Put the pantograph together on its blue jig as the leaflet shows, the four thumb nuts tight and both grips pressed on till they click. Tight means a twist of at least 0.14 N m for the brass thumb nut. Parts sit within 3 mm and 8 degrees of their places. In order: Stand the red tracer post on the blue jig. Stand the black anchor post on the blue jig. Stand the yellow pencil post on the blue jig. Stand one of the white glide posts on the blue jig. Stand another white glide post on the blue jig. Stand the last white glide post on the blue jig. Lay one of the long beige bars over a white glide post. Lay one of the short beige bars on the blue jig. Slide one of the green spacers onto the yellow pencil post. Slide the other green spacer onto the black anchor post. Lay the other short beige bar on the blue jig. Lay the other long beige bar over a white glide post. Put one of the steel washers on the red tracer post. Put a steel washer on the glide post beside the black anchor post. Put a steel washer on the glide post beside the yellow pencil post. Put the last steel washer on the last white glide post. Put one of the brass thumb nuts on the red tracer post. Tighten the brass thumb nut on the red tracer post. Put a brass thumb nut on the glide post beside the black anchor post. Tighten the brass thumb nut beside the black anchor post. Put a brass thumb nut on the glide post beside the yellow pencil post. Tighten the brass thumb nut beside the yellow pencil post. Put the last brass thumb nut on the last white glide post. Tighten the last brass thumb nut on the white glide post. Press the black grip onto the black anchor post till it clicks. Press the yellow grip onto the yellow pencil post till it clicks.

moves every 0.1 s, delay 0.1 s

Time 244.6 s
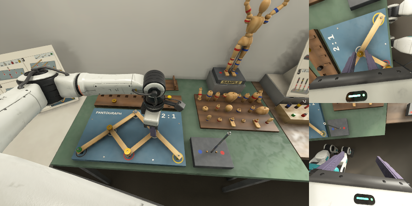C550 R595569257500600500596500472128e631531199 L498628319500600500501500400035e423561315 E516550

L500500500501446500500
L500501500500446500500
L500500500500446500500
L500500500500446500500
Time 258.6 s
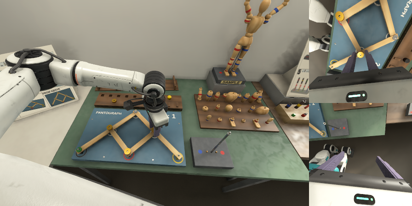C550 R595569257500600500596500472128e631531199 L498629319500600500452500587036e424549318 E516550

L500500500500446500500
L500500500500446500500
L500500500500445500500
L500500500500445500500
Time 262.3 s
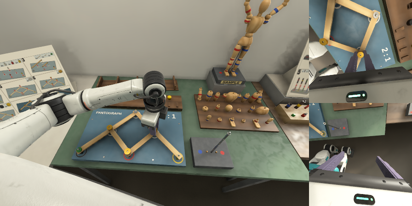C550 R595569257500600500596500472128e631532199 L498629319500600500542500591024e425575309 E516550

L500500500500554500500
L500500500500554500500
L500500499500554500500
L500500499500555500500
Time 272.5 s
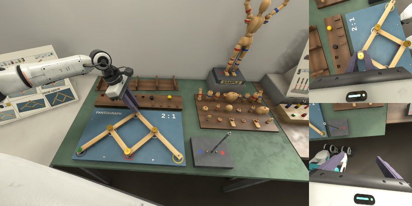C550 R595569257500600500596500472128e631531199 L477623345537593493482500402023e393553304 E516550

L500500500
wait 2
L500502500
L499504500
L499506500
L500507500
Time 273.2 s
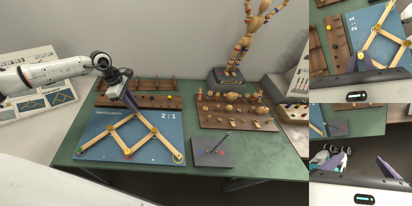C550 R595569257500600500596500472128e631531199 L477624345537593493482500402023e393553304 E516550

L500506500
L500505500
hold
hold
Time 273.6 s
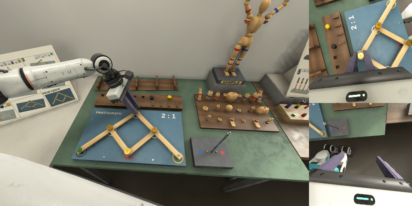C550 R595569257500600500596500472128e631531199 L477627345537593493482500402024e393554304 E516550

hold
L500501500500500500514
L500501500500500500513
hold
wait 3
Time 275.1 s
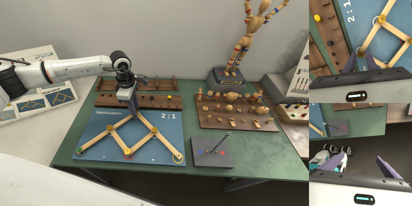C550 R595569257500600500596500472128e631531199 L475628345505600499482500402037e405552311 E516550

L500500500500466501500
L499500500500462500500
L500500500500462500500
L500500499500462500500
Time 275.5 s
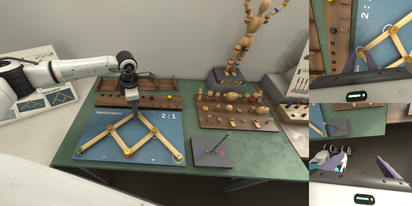C550 R595569257500600500596500472128e631531199 L475628346500600500528500404037e408553312 E516550

L500500500500471500500e500499500
L500501500500487500500
L501500500500497500500
L500500500
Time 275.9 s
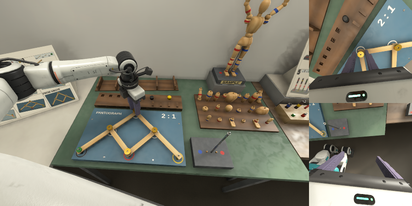C550 R595569257500600500596500472128e631531199 L475629345500600500564500423037e408553312 E516550

hold
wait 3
L500500500500500500463
hold
hold
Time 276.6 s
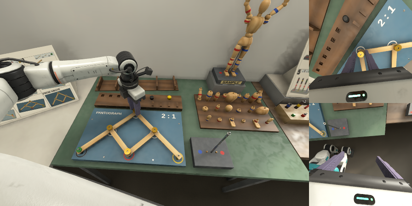C550 R595569257500600500596500472128e631532198 L475629345500600500564500423037e408553312 E516550

hold
hold
hold
L500500500500504500500
L500500500500522500500
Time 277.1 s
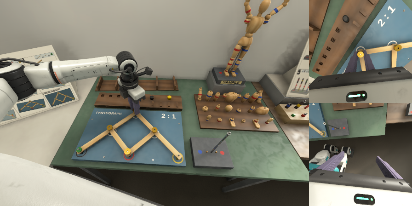C550 R595569257500600500596500472128e631532198 L475629345500600500563500423024e408553312 E516550

L500500500500542500500
L500500500500551500500
L500500500500552500500
L500500500500552500500
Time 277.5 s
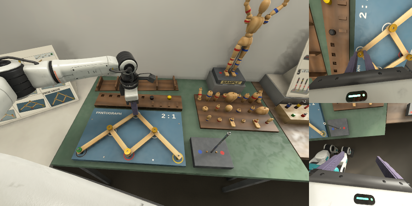C550 R595569257500600500596500472128e631532199 L475629345500600500506500400024e408552313 E516550

L500500500500553500500
L500500500500553500500
L500500500500552500500
L500500500500552501500
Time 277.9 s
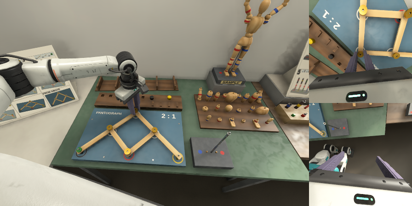C550 R595569257500600500596500472128e631532199 L475629346500600500432500427024e408551313 E516550

L500500500500553501500
L500500500499553500500
L500500500499552500500
L500500499500552500500e501493502
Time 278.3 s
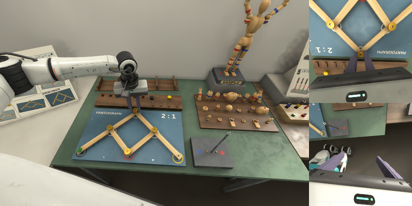C550 R595569257500600500596500472128e631532199 L475629346500600500400500498024e408550313 E516550

L499500499500553501500
L499500500500553501500
L499500500500549500500
L499500500500530500500
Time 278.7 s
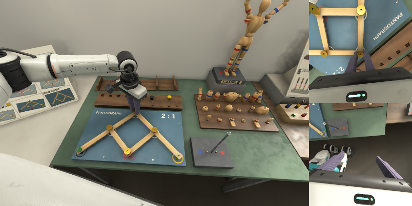C550 R595569257500600500596500472128e631531199 L475628345500600500429500571024e408547314 E516550

L499500500500510501500
hold
hold
L499500500500500500515
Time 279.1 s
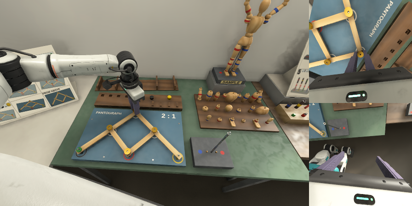C550 R595569257500600500596500472128e631531199 L475628345500600500443500582024e408547314 E516550

L500500500500500500512
hold
hold
L500500500
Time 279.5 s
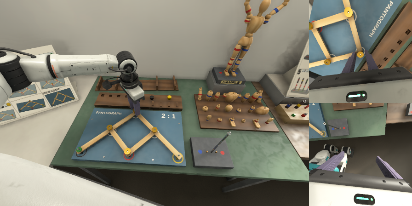C550 R595569257500600500596500472128e631531199 L475628345500600500443500582036e408547314 E516550

hold
L500500500500488500500
L500500500500465500500
L500500500500450500500
L500500500500447500500
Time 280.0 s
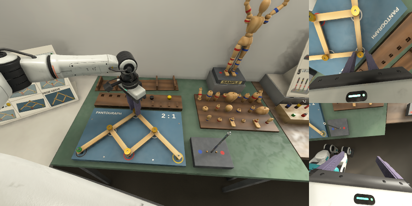C550 R595569257500600500596500472128e631531199 L475629345500600500424500565036e408548314 E516550

L500500500500446500500
L500500500500445500500
L500500500500446500500
L500500500500446500500
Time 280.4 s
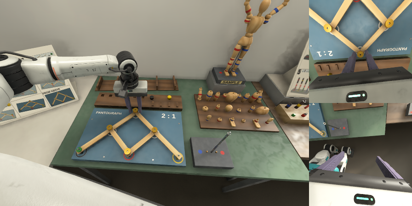C550 R595569257500600500596500472128e631531199 L475628345500600500401500488036e408549313 E516550

L500500500500446500500e500500500
L500500500500446500500
L500500500500446500500
L500501499500446500500
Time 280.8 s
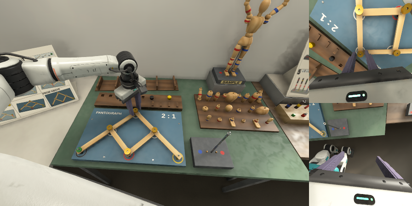C550 R595569257500600500596500472128e631531199 L475628346500600500442500419036e408550313 E516550

L500500500500445500500
L501500500500445500500
L500500500500446500500
L500500500501446500500
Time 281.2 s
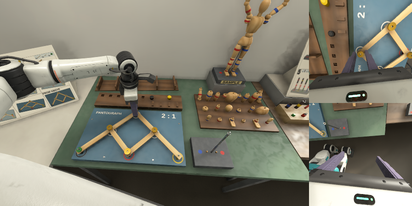C550 R595569257500600500596500472128e631531199 L475629345500600500521500402036e408552313 E516550

L499500500501446500500
L500500500500446500500
L500500500500446500500e501502500
L500500500500446500500
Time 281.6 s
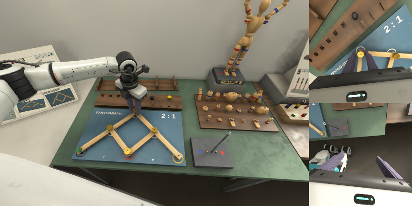C550 R595569257500600500596500472128e631531199 L475629345500600500586500450036e408555312 E516550

L500500500500446500500
L500500500500446500500
L500500500500446500500
L500500500500445500500
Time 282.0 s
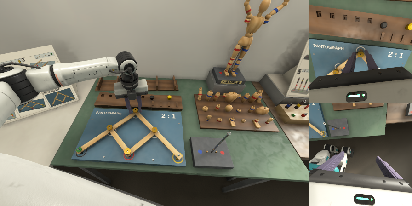C550 R595569257500600500596500472128e631531199 L475628345500600500595500530036e408556312 E516550

L500500500500445500500
L500500500500446500500
L501500500500446500500e501503499
L501500500500446500500
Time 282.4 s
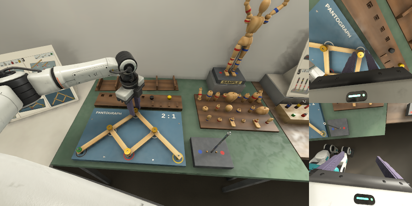C550 R595569257500600500596500472128e631531199 L475629345500600500542500591036e408559311 E516550

L500500500500458500500
L499501500500480500500
L500500500
hold
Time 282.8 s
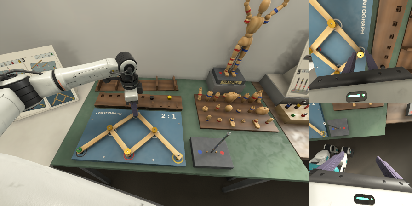C550 R598571256500600500596500473128e635533198 L477630343500600500483500599036e411562307 E516550

L500500500500501500464
hold
hold
hold
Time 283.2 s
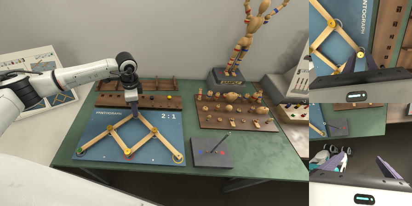C550 R598571256500600500596500473128e635533198 L477630343500600500483500599036e411562307 E516550

hold
hold
hold
hold
L500500500500512500500
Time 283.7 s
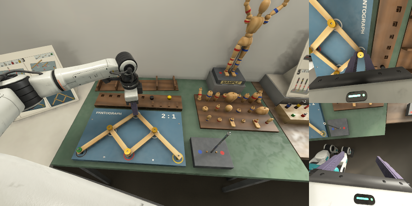C550 R598571256500600500596500473128e635533198 L477630343500600500483500599023e411562307 E516550

L500500500500534500500
L500500500500549501500
L500500500500554501500
L500500500500555500500
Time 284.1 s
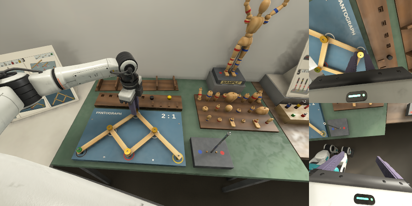C550 R598571256500600500596500473128e635533198 L478630343500600500537500593023e411560308 E516550

L500500500500555500500
L500500500500554500500
L500500500500554500500
L500500500500554500500
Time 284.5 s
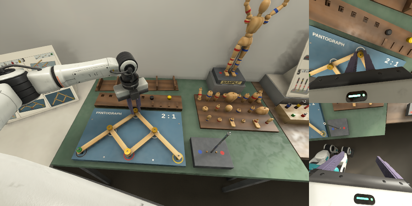C550 R598571256500600500596500473128e635533198 L478630343500600500594500534023e411558308 E516550

L500500499500555500500
L499500499500555500500e499492502
L499500500499554500500
L499500500499554501500
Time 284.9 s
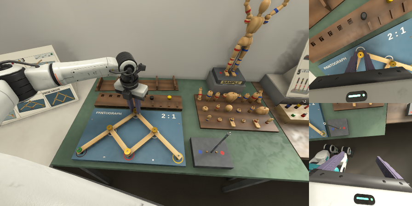C550 R595569257500600500596500472128e631532198 L475629345500600501588500452023e408555312 E516550

L499500500500555501500
L499500500500555500500
L499500500500554500500
L499500500500554500500
